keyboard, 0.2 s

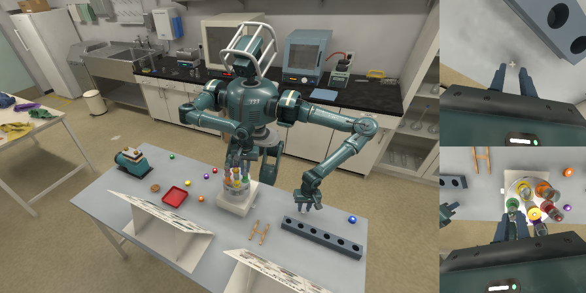R 59 691 689, -1 100 -1, -97 -1 24, 15. L 332 908 615, 0 100 0, -100 0 7, 28. Base. Camera 943, -5 63 78, 100 8 0

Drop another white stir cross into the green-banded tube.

R> x2 L> f3 s2 q6
